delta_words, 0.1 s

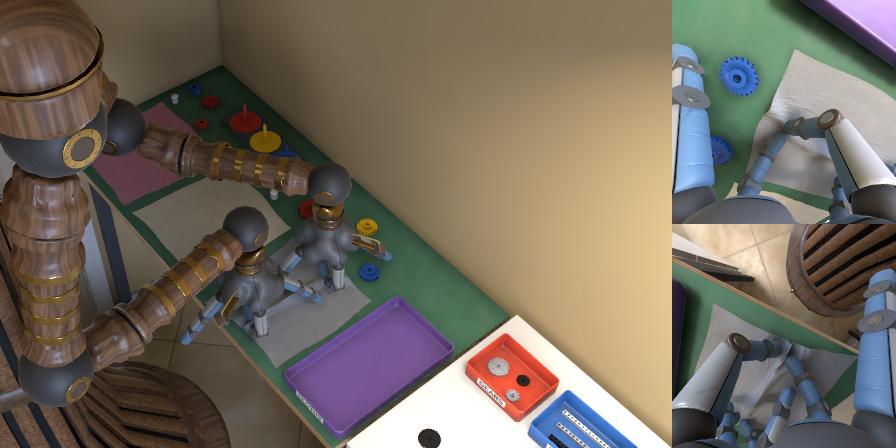R -126 1503 1053, 0 100 0, -37 0 93, 11, tips 0 -16 174, 137 0 165, 0 15 175, -139 0 163. L 22 1505 1169, 0 100 0, 38 0 -93, 3, tips 0 14 172, 139 0 164, 0 -9 169, -138 0 164. Base. Camera 2297, 2 75 66, 100 -3 0

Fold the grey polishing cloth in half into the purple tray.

R down 3 near 1 open 30t500485506i505500496m500517505r493500494 L down 1 away 1 tipaway 0 open 15t500512506i509500492m500483509r492500493 B500500500
